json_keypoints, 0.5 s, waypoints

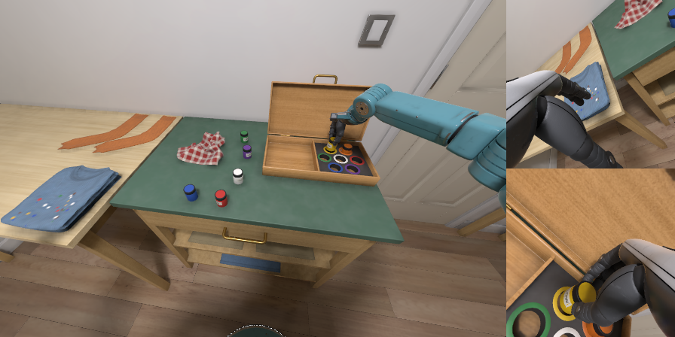R 701 -393 82, 0 0 -100, 97 -25 0, 29, tips 15 25 124, 21 69 125, 4 69 125. L 312 474 200, 0 0 -100, -100 0 0, 96, tips 15 12 123, 21 -106 124, 4 -106 125. Base. Head -7 45. Camera 190 -10 467, 71 -9 -70, -12 -99 0
{"right": {"points": [701.1, -393.1, 201.7, 676.9, -387.0, 81.8, 724.4, -399.4, 81.6], "thumb": [15.2, 25.1, 124.2], "index": [20.8, 69.5, 125.4], "middle": [3.6, 68.9, 125.1]}, "left": {"points": [311.8, 474.0, 319.9, 253.8, 474.0, 199.9, 369.8, 474.0, 199.9], "thumb": [15.2, 12.0, 123.1], "index": [21.2, -105.6, 124.2], "middle": [4.1, -106.2, 125.3]}, "base": [0.0, 0.0, 0.000], "head": [-0.122, 0.781]}

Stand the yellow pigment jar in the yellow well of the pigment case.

{"right": {"points": [701.2, -393.1, 186.1, 684.0, -388.8, 66.2, 717.4, -397.6, 66.1], "thumb": [16.1, 37.2, 121.3], "index": [20.4, 60.6, 123.3], "middle": [3.8, 65.3, 124.1]}, "base": [0.1, 0.0, 0.000], "head": [-0.119, 0.780]}
